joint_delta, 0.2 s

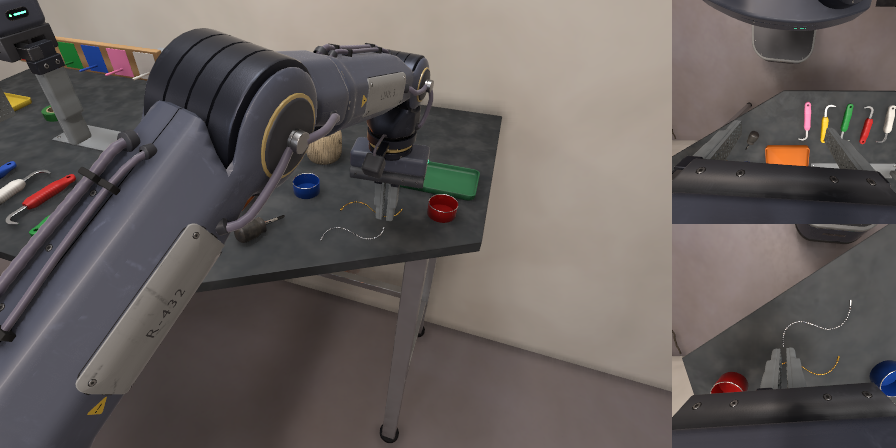R joints -1 62 -15 42 -7 74 -13, 662 -268 915, 0 0 -100, -16 99 0, 6. L joints -42 20 -2 87 -15 86 43, 376 29 1157, 0 0 -100, 0 100 0, 110. Torso joints 525. Camera 154 -429 1357, 67 33 -66, 43 -90 -2

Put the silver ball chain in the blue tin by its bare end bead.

R500500500501500499500502
